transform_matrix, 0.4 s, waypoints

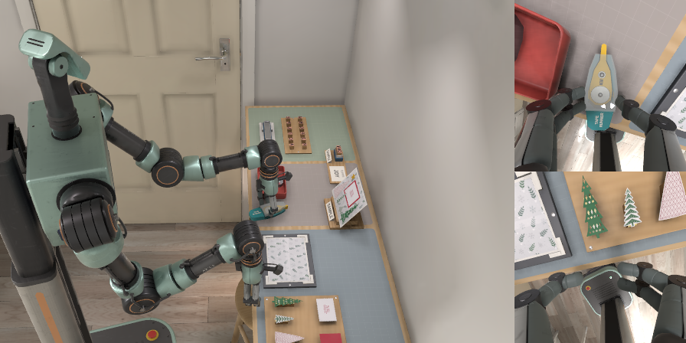R 459 -211 841, 10 -1 -100, -44 -90 -4, 43, tips 0 -30 129, 12 29 130, -12 30 130. L 604 131 810, 0 0 -100, 6 -100 0, 39, tips 0 29 145, 12 -27 146, -12 -27 146. Base. Camera 176 -1094 2111, 23 72 -66, 96 -29 1
right matrix: 0.893 -0.438 0.098 0.459 -0.440 -0.898 -0.009 -0.211 0.092 -0.035 -0.995 0.841; gripper: 0.043; thumb: 0.000 -0.030 0.129; index: 0.012 0.029 0.130; middle: -0.012 0.030 0.130
left matrix: 0.998 0.065 0.002 0.604 0.065 -0.998 -0.001 0.131 0.002 0.002 -1.000 0.810; gripper: 0.039; thumb: 0.000 0.029 0.145; index: 0.012 -0.027 0.146; middle: -0.012 -0.027 0.146
base: 0.000 0.000 0.000

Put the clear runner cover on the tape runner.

right matrix: 0.893 -0.438 0.099 0.460 -0.440 -0.898 -0.008 -0.210 0.092 -0.036 -0.995 0.841; gripper: 0.042; middle: -0.012 0.029 0.130
left matrix: 0.999 0.050 0.000 0.604 0.050 -0.999 0.002 0.131 0.000 -0.002 -1.000 0.803; gripper: 0.025; thumb: 0.000 -0.007 0.129; index: 0.012 0.000 0.136; middle: -0.012 0.000 0.136
